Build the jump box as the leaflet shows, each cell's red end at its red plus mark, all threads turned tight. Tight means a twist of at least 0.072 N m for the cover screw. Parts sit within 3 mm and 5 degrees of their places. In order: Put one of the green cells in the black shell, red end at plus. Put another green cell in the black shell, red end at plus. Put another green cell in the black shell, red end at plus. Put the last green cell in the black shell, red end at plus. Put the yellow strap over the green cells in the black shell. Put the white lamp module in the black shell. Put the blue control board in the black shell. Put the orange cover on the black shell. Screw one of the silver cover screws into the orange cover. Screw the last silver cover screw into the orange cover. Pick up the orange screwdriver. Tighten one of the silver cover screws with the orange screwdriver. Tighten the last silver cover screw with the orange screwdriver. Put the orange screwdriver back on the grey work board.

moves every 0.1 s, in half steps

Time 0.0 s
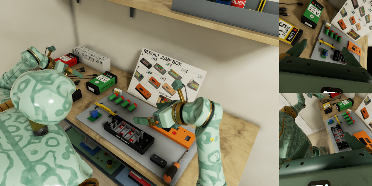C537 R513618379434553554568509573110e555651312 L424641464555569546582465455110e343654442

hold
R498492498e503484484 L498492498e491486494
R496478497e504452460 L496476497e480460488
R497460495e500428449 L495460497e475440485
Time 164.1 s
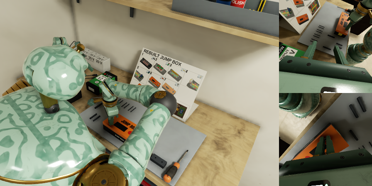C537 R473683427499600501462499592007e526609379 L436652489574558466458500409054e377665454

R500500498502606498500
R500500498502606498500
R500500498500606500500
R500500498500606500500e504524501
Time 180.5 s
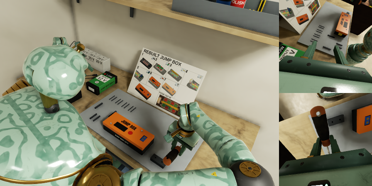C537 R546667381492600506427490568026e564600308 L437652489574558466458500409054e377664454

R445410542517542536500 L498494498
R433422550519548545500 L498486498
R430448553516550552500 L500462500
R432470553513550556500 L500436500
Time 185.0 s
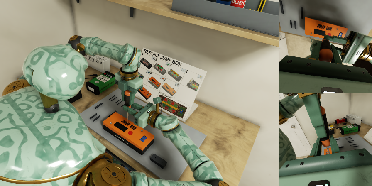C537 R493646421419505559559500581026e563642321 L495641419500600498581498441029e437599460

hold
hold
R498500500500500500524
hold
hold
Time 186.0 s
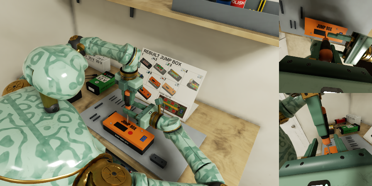C537 R497646419419505559559500581050e564642317 L495641419501600498581498441029e437599460

R582494439e506482422
R594494429e503474417
R594492431 L498494500
R584492438 L498486500500496500500
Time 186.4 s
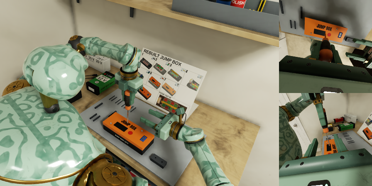C537 R516645404419505559559500581050e564637299 L495640419501600498581498441029e436599460

R561496453 L494484501500480500500
R534496474 L489490504502456500500
R512498490 L484496507502434500500
L480498508500416500500
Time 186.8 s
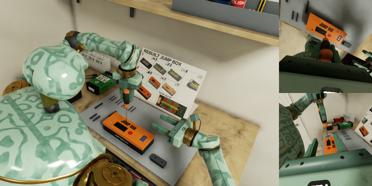C537 R525644397419505559559500581050e563635293 L493638420501600499595499469029e433593460

R500500500 L478498508500406500500
L478498508502402500500
L478498508502400500500
L476498509502402500500
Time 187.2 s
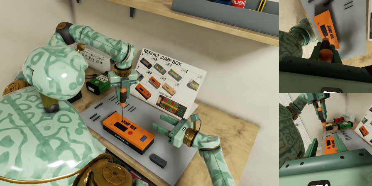C537 R525644397419505559559500581050e563635293 L489638422501600499591499542029e426583458

L476498509500402500500
L478498508500400500500
L478498508502400500500
L478498508502402500500
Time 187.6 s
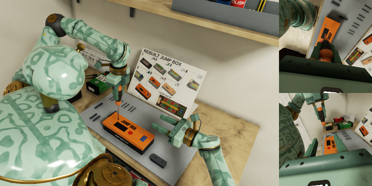C537 R525644398419505559559500581050e563635293 L484638424500600500537500593029e419574454

L478498508502402500500
L478498508502402500500e477474483
L478498508502402500500e478492498
L478500508502402498500e478502508
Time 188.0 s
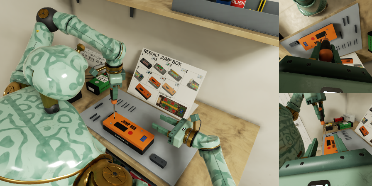C537 R525644397419505559559500581050e563636293 L480638425500600500464500593029e414568451

R500498500 L478502508502404498500e480502506
L478508508502406498500e481500504
L482516507502420500500e488506508
L489524504500446500500e496510509
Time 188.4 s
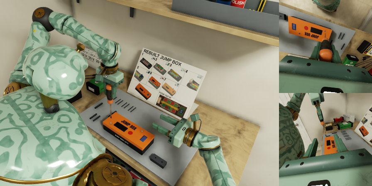C537 R525644397419505559559500581050e563635293 L475640427500600501413499549029e410569453

L494526501500470500500e501508506
L496520499500488498500
L498512498500496498500
hold
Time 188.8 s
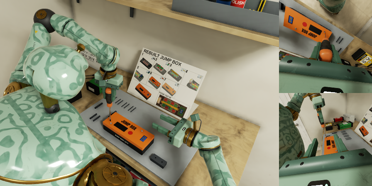C537 R525644398419505559559500581050e563636293 L475645427500600500407500536029e410571454

L500500500
L500500500
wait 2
L501498496
L501498494
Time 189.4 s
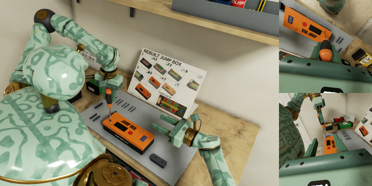C537 R525644398419505559559500581050e563636293 L475645427500600500407500536029e411571454

L502498492
L502500492
L501502496
L500506498
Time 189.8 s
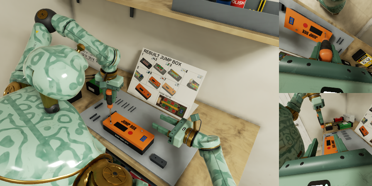C537 R526644397419505559559500581050e563636293 L475646426500600500407500536029e412570453

L498508500
L498510500
L498508500
L498508500
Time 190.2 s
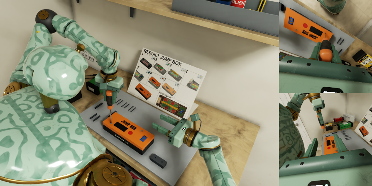C537 R525644397419505559559500581050e563636293 L475647426501600500407500536029e412571454

hold
hold
hold
L498508500500520502500
L498508500500542502500
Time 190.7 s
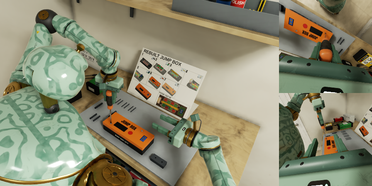C537 R525644397419505559559500581050e563636293 L475647426500600501409500541029e412572454

L498508500498564502500
L498508500498584502500
L498508500498592502500
L498508500498592502500
